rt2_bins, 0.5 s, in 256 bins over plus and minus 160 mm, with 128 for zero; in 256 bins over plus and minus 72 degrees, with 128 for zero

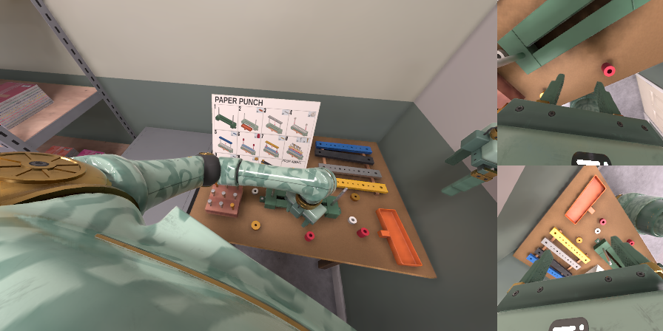R 570 -269 310, 1 0 -100, -99 13 -1, 110. L 363 14 99, 0 0 -100, -33 -95 0, 58. Base. Camera 91 40 654, 53 33 -78, 53 -85 0

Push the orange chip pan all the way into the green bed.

0 128 128 128 128 128 128 0 123 76 99 128 128 123 121 128 128 128
